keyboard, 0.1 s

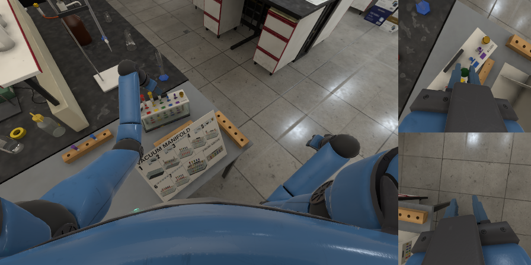R 506 660 295, 28 88 39, 81 0 -58, 36. L -214 637 595, 26 90 36, 82 -1 -57, 20. Base. Camera 885, 0 88 48, 100 0 0

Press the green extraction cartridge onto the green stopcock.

L> z15
